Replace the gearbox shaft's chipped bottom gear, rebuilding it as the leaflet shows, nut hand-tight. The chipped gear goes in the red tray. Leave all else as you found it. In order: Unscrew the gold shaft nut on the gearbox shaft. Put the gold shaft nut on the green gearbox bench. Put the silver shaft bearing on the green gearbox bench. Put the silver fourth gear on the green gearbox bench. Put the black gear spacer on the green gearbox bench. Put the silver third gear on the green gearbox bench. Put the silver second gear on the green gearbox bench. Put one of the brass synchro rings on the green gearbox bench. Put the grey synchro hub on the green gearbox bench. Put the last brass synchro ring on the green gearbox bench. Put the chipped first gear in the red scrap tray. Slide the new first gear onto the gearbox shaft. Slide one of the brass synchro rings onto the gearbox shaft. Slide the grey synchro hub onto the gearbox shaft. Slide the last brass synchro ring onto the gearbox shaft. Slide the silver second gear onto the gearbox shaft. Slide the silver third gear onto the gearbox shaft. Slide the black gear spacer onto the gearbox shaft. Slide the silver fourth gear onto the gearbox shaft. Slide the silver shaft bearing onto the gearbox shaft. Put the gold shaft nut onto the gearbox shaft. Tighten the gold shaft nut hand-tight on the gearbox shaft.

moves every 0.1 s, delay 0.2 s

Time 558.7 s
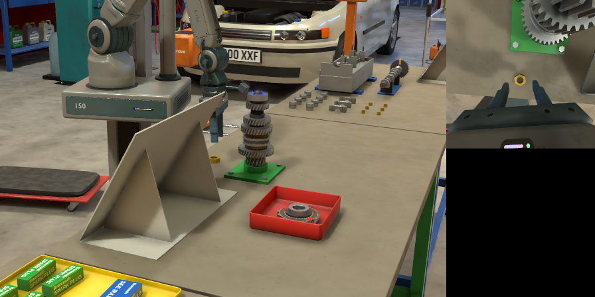C517 R498638702504600499477500403050e466498719

hold
R500501500
hold
hold
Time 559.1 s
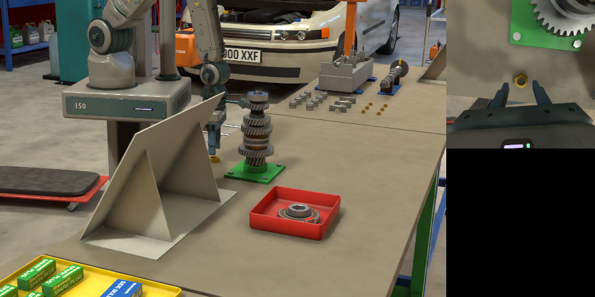C517 R496646703500600501479501402050e471504716

R500504500
R500508500
R500513499
R500514499
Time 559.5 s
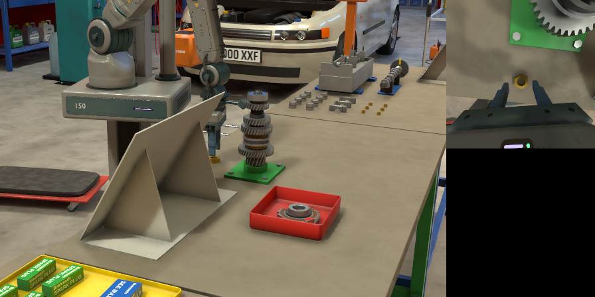C517 R496647703501600501479501402050e471505716

R500512500
R500508500
R499505500
hold
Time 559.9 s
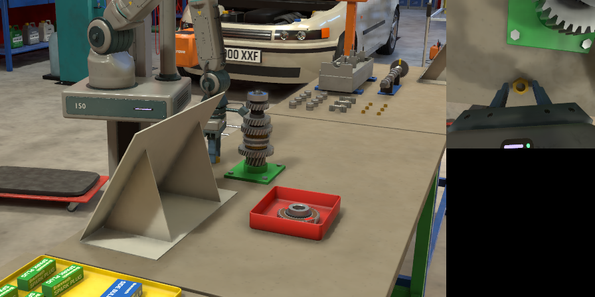C517 R497653702500600501479501402050e475510714

R500500500
hold
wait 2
R500499500500500501460
R500499500500500501460
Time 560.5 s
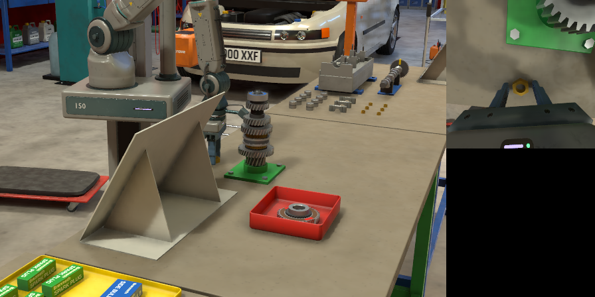C517 R497653702500600501479501402050e475510714

R500500500500500500465
hold
R499496500
R500489500
